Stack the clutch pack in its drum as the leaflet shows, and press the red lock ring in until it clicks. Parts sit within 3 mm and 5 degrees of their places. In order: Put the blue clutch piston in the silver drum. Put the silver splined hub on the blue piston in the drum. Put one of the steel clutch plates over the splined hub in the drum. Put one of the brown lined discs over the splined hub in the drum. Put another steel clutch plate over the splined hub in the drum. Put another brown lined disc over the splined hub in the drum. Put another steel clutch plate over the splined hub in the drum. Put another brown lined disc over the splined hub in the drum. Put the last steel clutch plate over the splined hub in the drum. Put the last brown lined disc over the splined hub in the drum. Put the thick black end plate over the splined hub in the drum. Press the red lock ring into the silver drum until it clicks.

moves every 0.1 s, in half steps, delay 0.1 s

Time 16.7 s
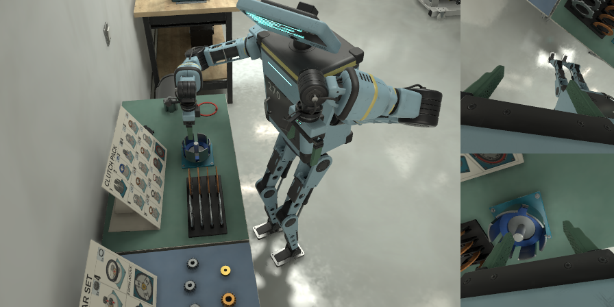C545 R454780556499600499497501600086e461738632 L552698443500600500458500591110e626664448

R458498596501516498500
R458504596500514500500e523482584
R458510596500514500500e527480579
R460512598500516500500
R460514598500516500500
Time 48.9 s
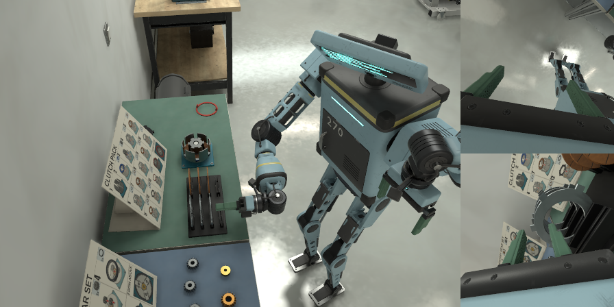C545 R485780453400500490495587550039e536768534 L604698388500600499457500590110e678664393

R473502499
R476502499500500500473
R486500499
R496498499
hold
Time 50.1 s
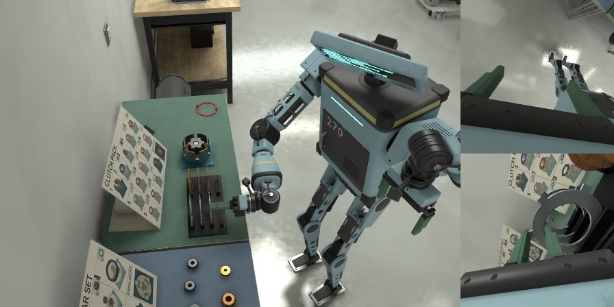C545 R480778453400501490496587549026e534766534 L604698388500600499457500590110e678664393

R501436516501500493500e472476516
R497448533501500486500e473484532
R497466556504500475500e474492550
R498474574505500468500e474494563
R499480583504500465500e476494567
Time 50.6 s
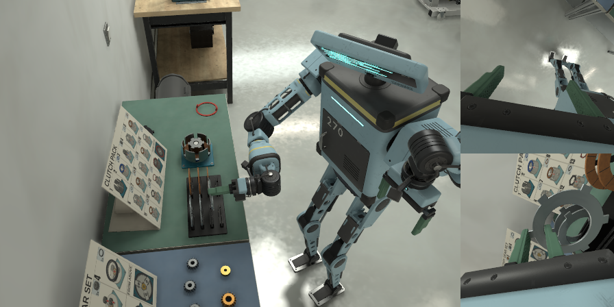C545 R479764459401512490506586550026e527761541 L604698387500600500457500590110e678664392

R498484584504502462500e480494565
R496486583505502461500e483492561
R495488582505500461500e486490557
R491494579504500462500e490490555
R487502576504500462500e492490552
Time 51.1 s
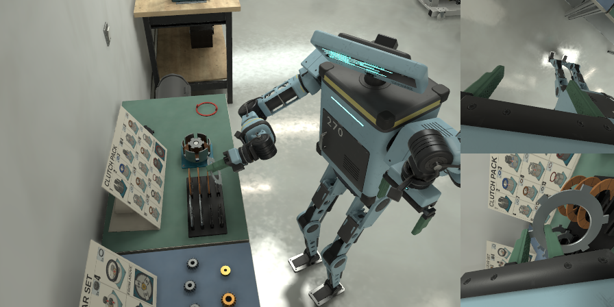C545 R479759482412546491535577553026e522759559 L604698388500600500457500590110e678664392

R482508575505502461500e493490548
R479514572507502462500e496490545
R474520569505500464500e497490543
R470526565504500462500e498490542
R465536564505500461500
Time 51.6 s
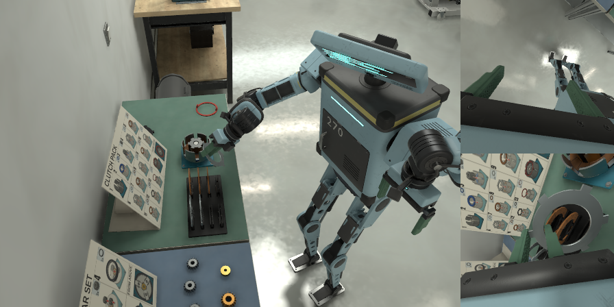C545 R475761499430571493557561556026e520757572 L604698388500600499457500590110e678664393

R461536563504500462500
R461540561504500462500
R459542559504500462500
R458542561507500462500
R458540561507500462500
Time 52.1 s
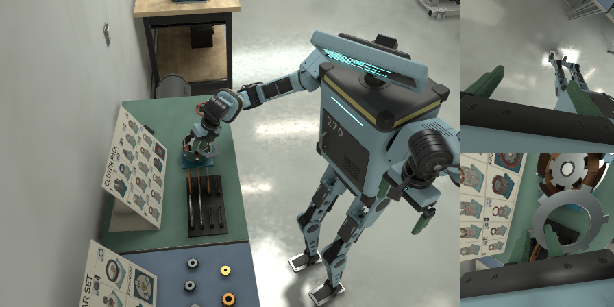C545 R465771516460592496574535558026e520754579 L604698388500600499457500590110e678664393

R459540559504500462500
R460538558504502465500
R468530548504502472500
R479520534503500480500
R489510517503500490500
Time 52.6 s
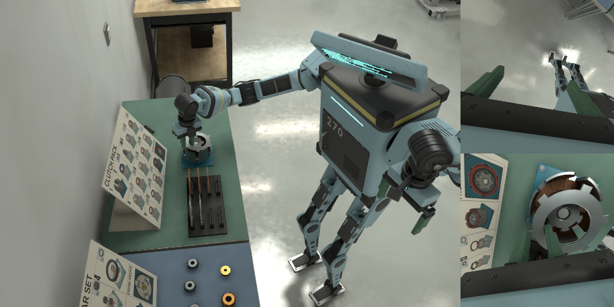C545 R453783533496600499581504558026e516748577 L604698388500600499457501590110e678664393

hold
hold
R499504502496500505500
R499510502494498508500
R500510503495498506500
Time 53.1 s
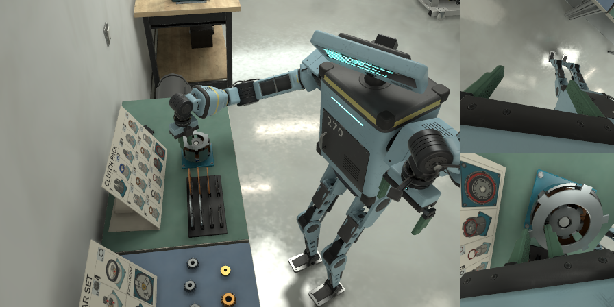C545 R452785535499600499581501558026e516747576 L604698387500600499457500590110e678664393

R502510501498500503514
R500506500500502500510
hold
hold
hold
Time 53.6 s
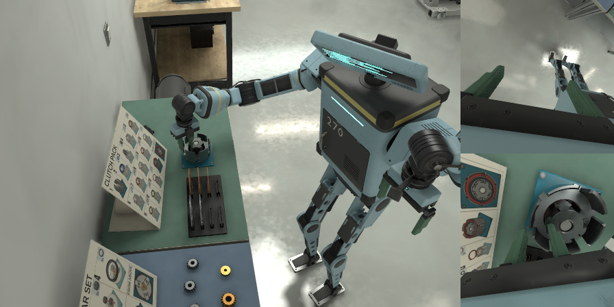C545 R452786536496600497581505558036e517749578 L604698388500600499457500590110e678664393

hold
R509496492499500507504
R519492485498500516500
R528486476498500526500e522524540
R536480470497500533500
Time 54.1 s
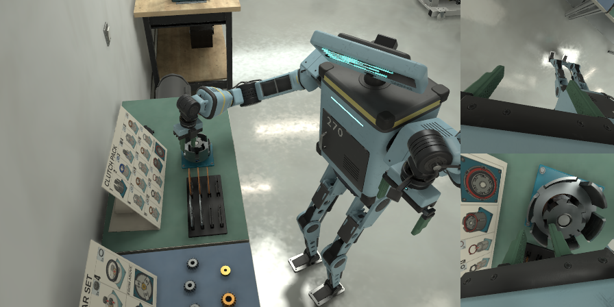C545 R454785534488599497580512558040e518751580 L604698387500600499457500590110e678664392

R541478466495500536500
R544478466495500536500
R543476468496500535500
R541476466496500535500
R541476466496500538500
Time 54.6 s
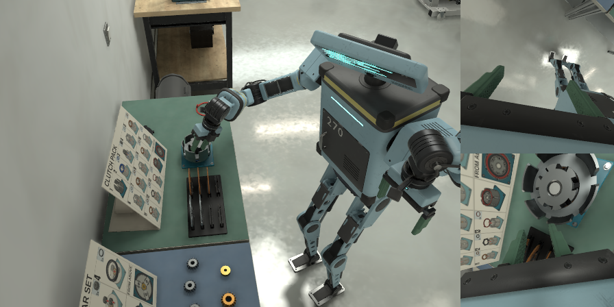C545 R465779525456589493572540557040e525758589 L604698388500600499457500590110e678664392

R541476466497500536500
R541476466497500536500
R540478465495500536500
R535486464495502536500e511518493
R530490465497502536500
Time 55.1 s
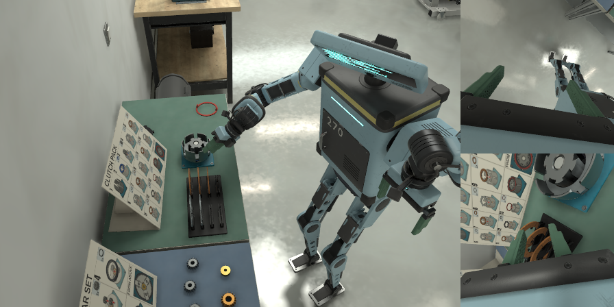C545 R476773516428569491554564555040e530764591 L604698388500600499457500590110e678664393

R522496462497500536500
R519504459496500538500
R512512459496500538500
R508518458496500538500
R502524456496502538500e515522471
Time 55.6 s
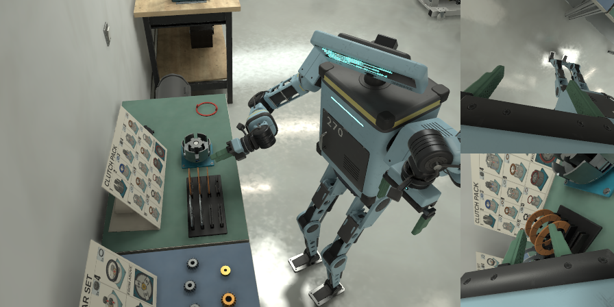C545 R481774505409540490529580553040e534770586 L604698388500600499457501590110e678664393

R499530456496502538500
R497530455496500538500
R499534456496500535500
R498524463498500529500
R501516473498500522500
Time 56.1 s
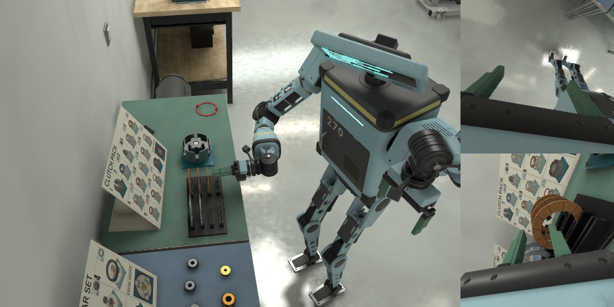C545 R481782493401507490502587550040e538777576 L604698388500600499457501590110e678664393

R500508487
R500504497500498503500
hold
R500500500500500500500
hold
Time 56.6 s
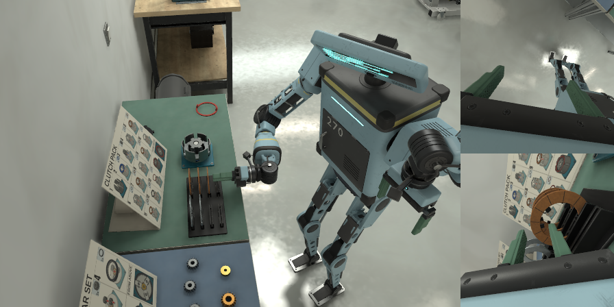C545 R481783491401500490495587550040e540779573 L604698388500600499457501590110e678664393

R497500500
R487500500
R476502499e488492496
R474502498e486490495
R477502497500500500473
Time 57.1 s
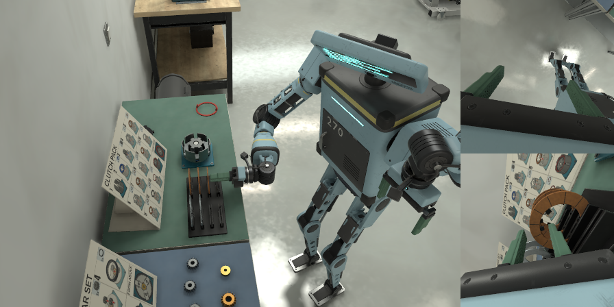C545 R478783490401500490495587549040e539778572 L604698388500600499457501590110e678664393

R486500499
R496498499
hold
R500498500
hold
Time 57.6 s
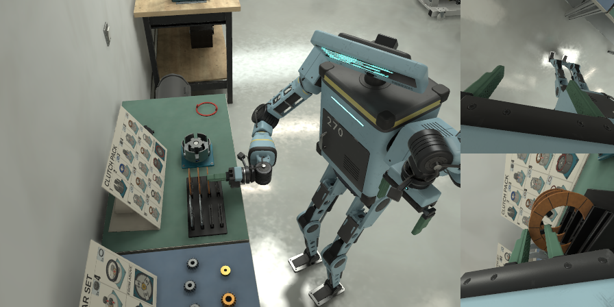C545 R475783490401500490495587549025e537777572 L604698388500600499457500590110e678664393

R500496500
R500484500
R500468500
R500448500
R500438503501500498500e480482502
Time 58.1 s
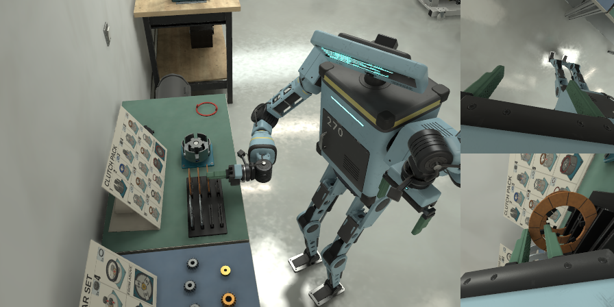C545 R475779490401500490495587549024e537776572 L604698388500600499457500590110e678664393

R495442509501500493500
R491458518501500486500
R484478531504500475500
R480494542505502468500
R477500546504500462500e484476533
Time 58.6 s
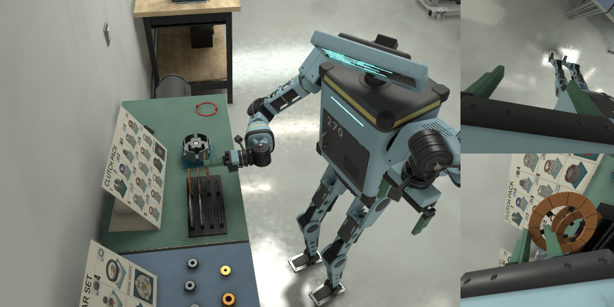C545 R473767495402515490508586551024e533772575 L604698388500600499457500590110e678664393

R479502547505500461500e483472532
R479500547504500462500e484472531
R480502545504500462500e485474526
R482502546505500461500e484472523
R482500546504500462500e484472521
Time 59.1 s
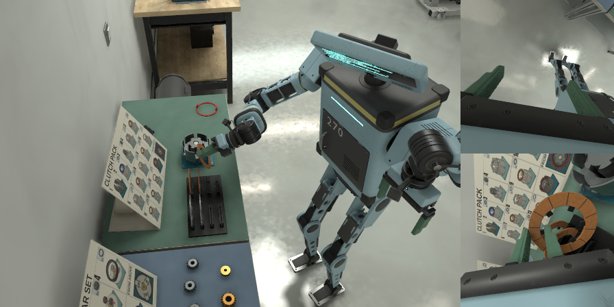C545 R467768508413548491537576554024e529765584 L604698388500600499457500590110e678664392

R482500546504500462500e485472519
R483502545505500461500e486472515
R481502544504500462500
R482508542504500462500
R484514541505500461500
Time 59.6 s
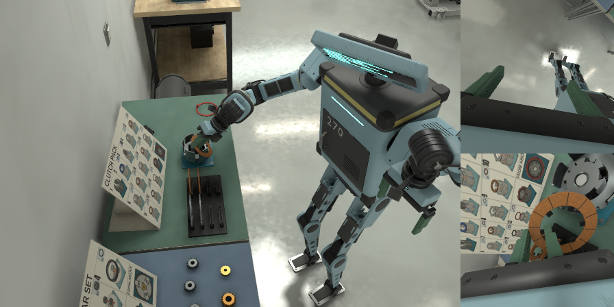C545 R462769520435576493561557556024e525758589 L604698388500600499457500590110e678664393

R483516538505500461500
R483522535504500462500
R483528532504500462500
R481532531504502462500
R482534529505502464500
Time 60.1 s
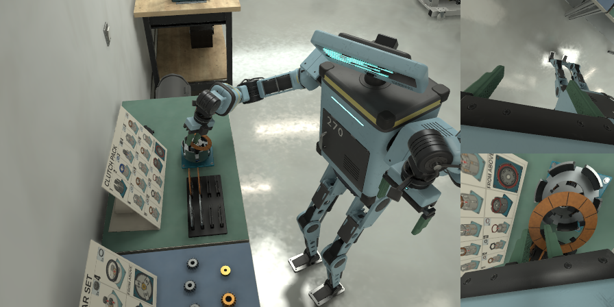C545 R458775529467594496576529558024e521753587 L604698388500600499457501590110e678664393

R484536528505500464500
R482534526505500464500
R486528522503500470500
R491520515502500478500
R495510509
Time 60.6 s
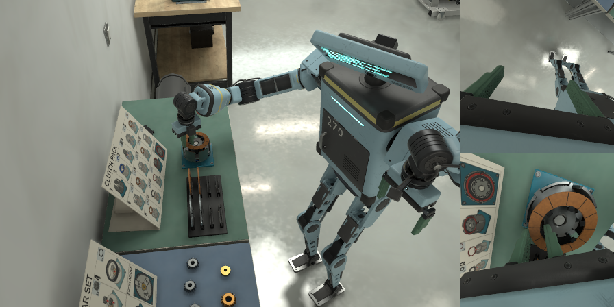C545 R454784536498600499581502558024e517748579 L604698388500600499457501590110e678664393

hold
hold
hold
R500504500498500503500
R500508500495500506500
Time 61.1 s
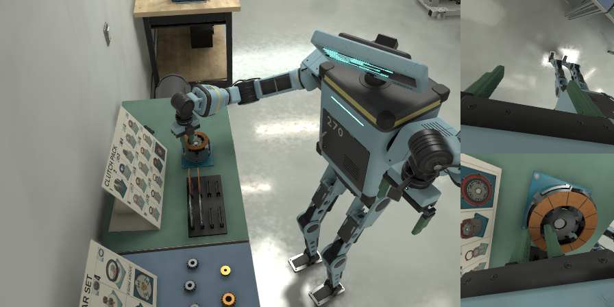C545 R454784537500600499581500558024e516747578 L604698388500600499457501590110e678664393

R500508500
R500506500499500502514
R500506500500500500511
hold
hold
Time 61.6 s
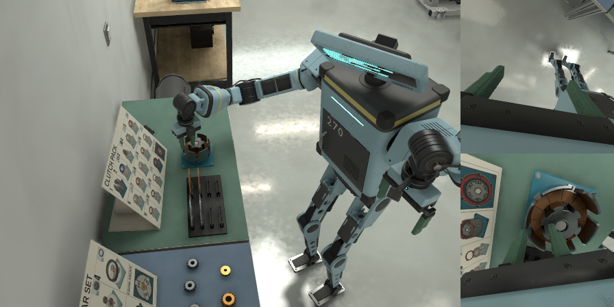C545 R454786537497600497581504558038e517749580 L604698388500600499457500590110e678664393

hold
hold
hold
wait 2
R508494483499500507504
R516488467499500517500
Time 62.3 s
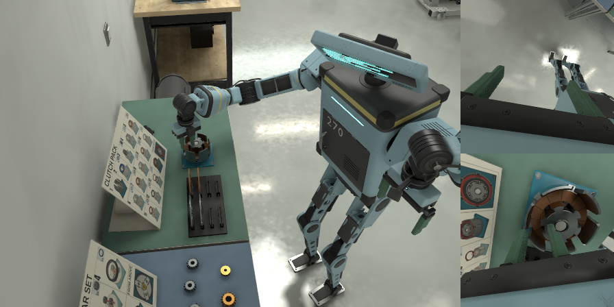C545 R453786537497600497581504558035e517749580 L604698388500600499457500590110e678664393

R525482451498502526500e513520515
R533476437497500533500e515522514
R537472430497500536500
R538472428496500538500
R537472430495500536500
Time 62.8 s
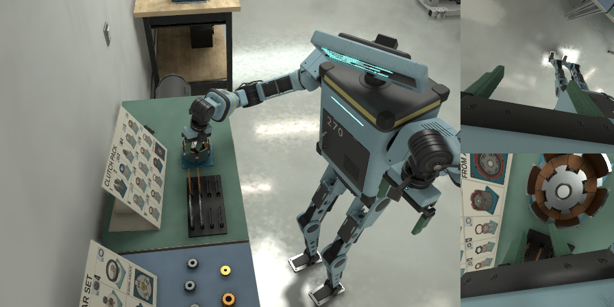C545 R460781523472596496578525557039e521755582 L604698388500600499457500590110e678664393

R537472430496500535500
R537470430497500536500
R537470430496500538500e502512468
R534472430496500538500e501510463
R532474429496500538500e502510456
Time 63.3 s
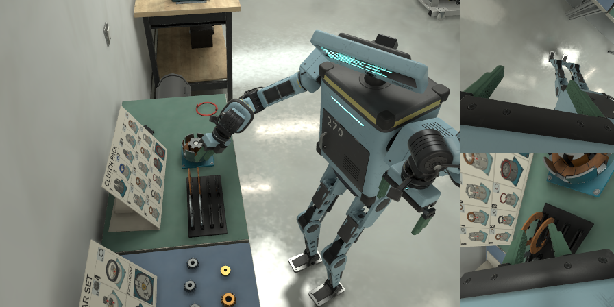C545 R470773504441581493565552556039e523760575 L604698388500600499457501590110e678664393

R530480429497500536500e505512451
R524488430497500536500e506512449
R517498429496500538500e509512449
R512506429496500538500e512512449
R505512428496500538500e513512447
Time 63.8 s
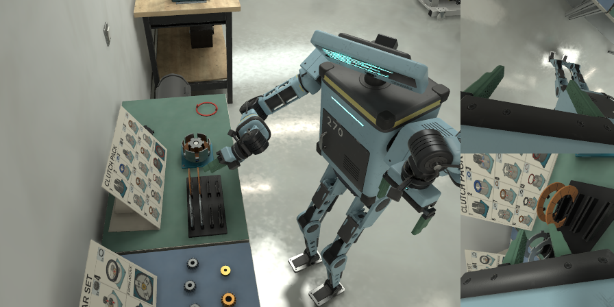C545 R477769485417555492543572554039e524763562 L604698388500600499457501590110e678664393

R501518427496500538500e517512445
R498528428496500538500e521514443
R494532427496500538500e524510440
R491538427496500538500e527510432
R491536430497500536500e530506429
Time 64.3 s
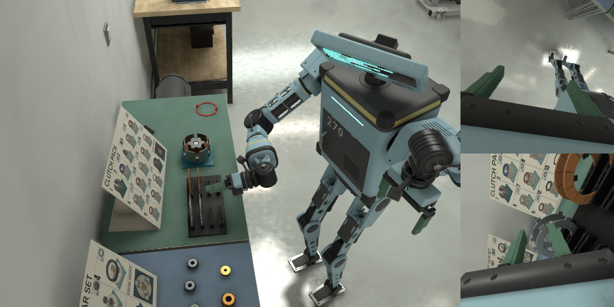C545 R477774465403523491515584551039e529766547 L604698388500600499457501590110e678664393

R496530444498500529500e528502438
R495518461498500522500
R498510480
hold
hold
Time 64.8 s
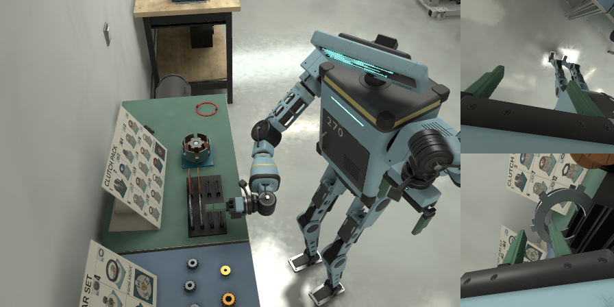C545 R476781452400499491495587550039e536766532 L604698387500600499457501590110e678664393

hold
hold
hold
R487500500
R476502499498498499500
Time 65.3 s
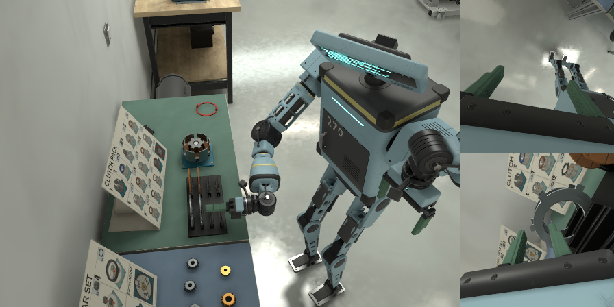C545 R476781452400500491495587550039e536767533 L604698388500600499457500590110e678664393

R471502498
R476502499498500499473
R487498497
hold
hold
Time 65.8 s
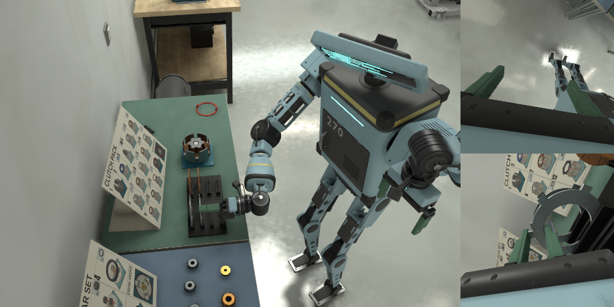C545 R470781452400501491496587549026e535765532 L604698388500600499457500590110e678664393

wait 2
R500496500
R500484500
R500468500
R502448501
R502434504e476478512
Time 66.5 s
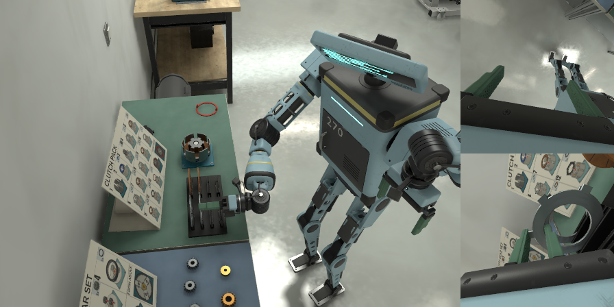C545 R470778452400501490496587549026e534765532 L604698388500600499457500590110e678664393

R501438516502500494500
R500452533504500485500
R501470557504500475500
R502484575503500467500
R503490584504500462500e478498571
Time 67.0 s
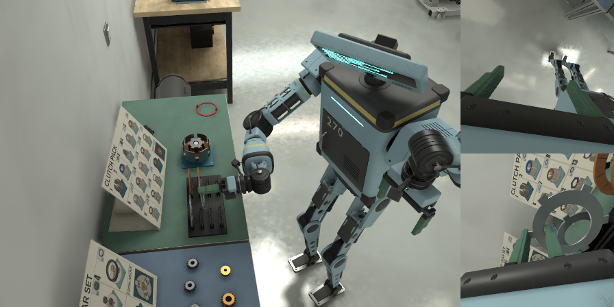C545 R471764461402515490508586551026e527761541 L604698387500600500457500590110e678664392

R503490584504500462500e478492567
R505492582505502464500e484492563
R505496582505502464500e487492559
R500496581505500461500e489490557
R496500580505500461500e491490554
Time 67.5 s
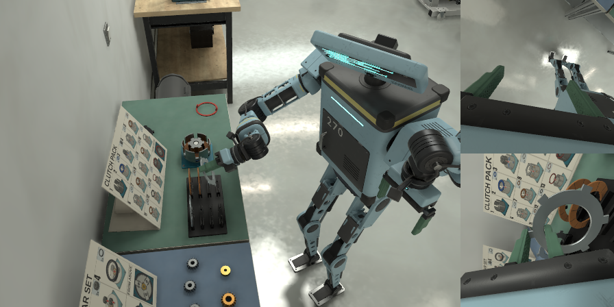C545 R472761483413548491537576553026e522760559 L604698388500600500457500590110e678664393

R493506578505502461500e494490551
R491512574505502461500e494488546
R485518572505500461500
R482522569504500462500
R476526567504502462500
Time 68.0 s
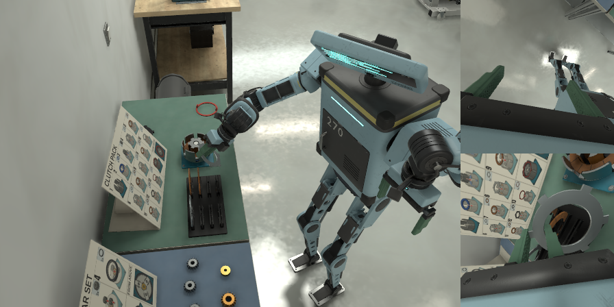C545 R470764503436576493561556556026e521757572 L604698388500600500457500590110e678664392

R472528565504500462500
R469534562505500461500
R465538561507500462500
R462540559505500464500
R461540561504500462500
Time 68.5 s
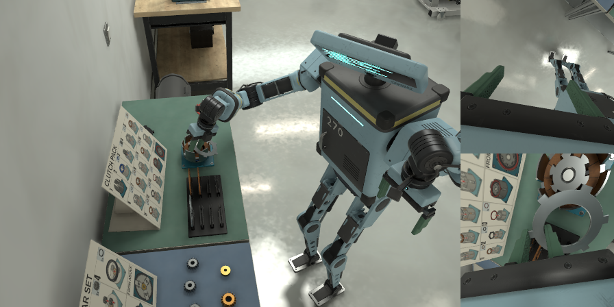C545 R463772518463593496575532558026e520754579 L604698388500600499457500590110e678664393

R461540561504500462500
R463538557505500464500
R470530545505500471500
R480520532503502480500
R489510517
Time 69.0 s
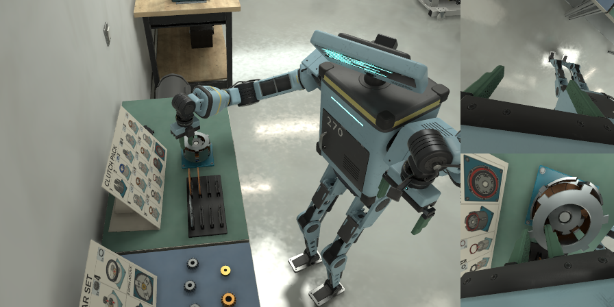C545 R452783534498600499581502559026e516748576 L604698388500600499457501590110e678664393

R498502506501500498500
hold
hold
R500506500498500503500
R502510501494500505500e507508521
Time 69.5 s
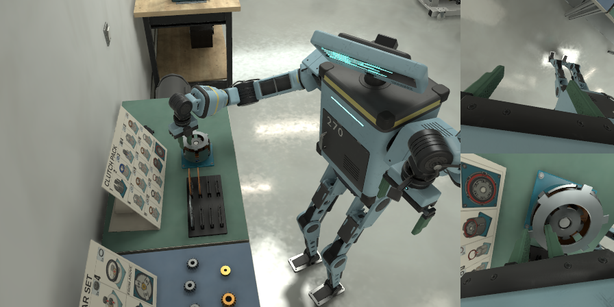C545 R452784535500600500581500559026e515747575 L604698388500600499457500590110e678664393

R503510500
R503508500499500502514
R501508498500500500510
hold
hold
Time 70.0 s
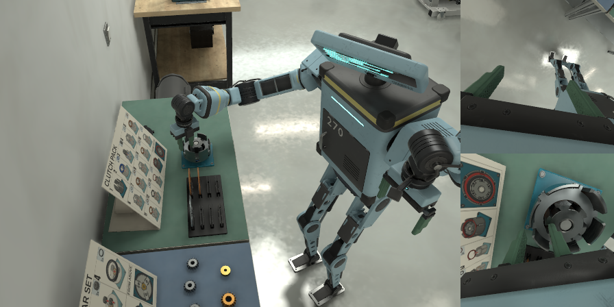C545 R452786536497600497581504559036e517748578 L604698388500600499457500590110e678664393

hold
hold
R505498494499500507504
R512494484499500517500
R522488474498500526500
R529480466497500533500
